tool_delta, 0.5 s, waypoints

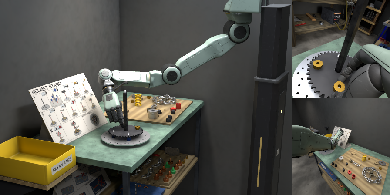R -121 699 2005, 34 94 -4, -3 -4 -100, 11, tips 20 34 149, 21 77 150, 8 52 89, -13 48 80. Camera 763, 0 27 96, 100 0 0

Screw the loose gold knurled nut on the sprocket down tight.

R500498499483498547489t501515496i502489497m500500493r500500494
